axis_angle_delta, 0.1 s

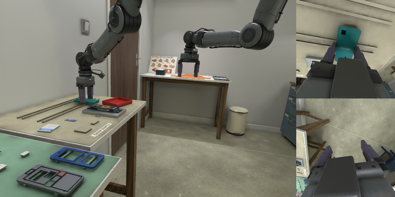R 462 -121 165, 0 0 -100, 0 -100 0, 94. L 476 452 26, 0 0 -100, 86 -51 0, 58. Base. Camera -488 376 268, 94 -26 -24, -25 -97 4

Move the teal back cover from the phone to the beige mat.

right position: 0.0 0.0 0.0
left position: 0.0 0.1 -0.3; rotation: 0.66 -0.61 -0.43 0.1; gripper: 7.0
base: 0.0 0.0 0.0
